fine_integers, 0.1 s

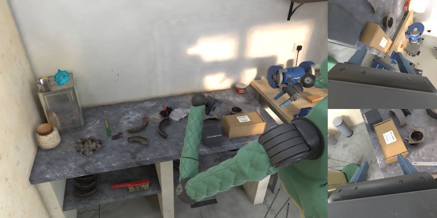R 659 -325 262, 25 66 -71, 94 -34 2, 80. L 755 81 264, 28 -72 -63, 14 -62 77, 80. Base. Camera -414 845 1209, 78 -28 -57, -36 -93 -4
65887,-32484,26163,-20972,-14849,-8807,7979,75522,8072,26428,22451,3132,2490,8002,0,0,0

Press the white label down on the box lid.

done
